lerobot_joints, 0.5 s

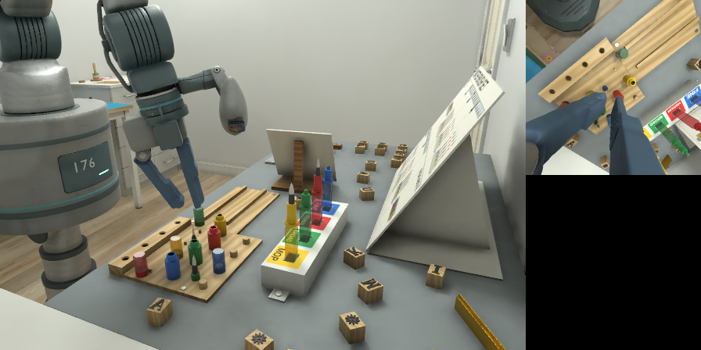R joints 20 41 107 22 27 15, 571 -153 95, 17 12 -98, 80 57 20, 13. Torso joints 250. Base. Camera 915 -613 336, -40 85 -34, 91 42 -2
{"j1.pos": 20.0, "j2.pos": 41.1, "j3.pos": 106.9, "j4.pos": 21.9, "j5.pos": 26.7, "j6.pos": 15.2, "grip.pos": 14, "t1.pos": 250.4, "forward.pos": 0.0, "left.pos": 0.0, "turn_left.pos": 0.0}

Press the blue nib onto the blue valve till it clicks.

{"j1.pos": 20.1, "j2.pos": 43.2, "j3.pos": 107.4, "j4.pos": 23.4, "j5.pos": 23.9, "j6.pos": 15.3, "grip.pos": 14, "t1.pos": 250.5, "forward.pos": 0.2, "left.pos": -0.2, "turn_left.pos": 0.0}
